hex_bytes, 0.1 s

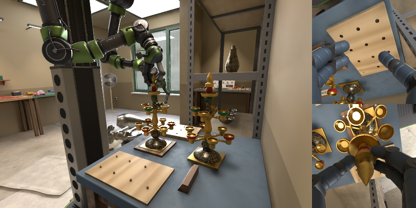R -10 35 659, -1 100 1, -72 -1 69, 21, tips 0 -20 144, 12 18 146, -12 19 146. L 30 165 912, 10 98 -18, 88 0 48, 40, tips 0 29 145, 12 -28 147, -12 -28 146. Base. Camera 333, -1 19 98, 100 3 0

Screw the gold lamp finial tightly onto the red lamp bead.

8008068008027F99C7F3A8007C981780082C80B80083380E801804801800800800AD4800800800800800800800800800800800800
